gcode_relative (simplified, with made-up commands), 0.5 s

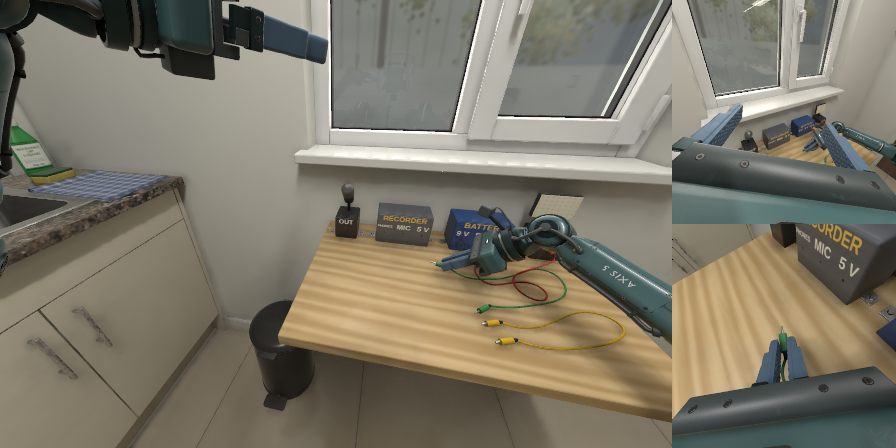R 571 -286 46, 40 62 -68, 83 -55 -1, 11. L 446 54 468, 70 -71 -11, -72 -68 -18, 110. Base. Camera 120 -2 425, 86 -2 -50, -2 -100 0

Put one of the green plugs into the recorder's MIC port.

T1 G91 G1 X33.0 Y35.1 Z2.4 A-0.4 B0.1 C-30.0 S0.0
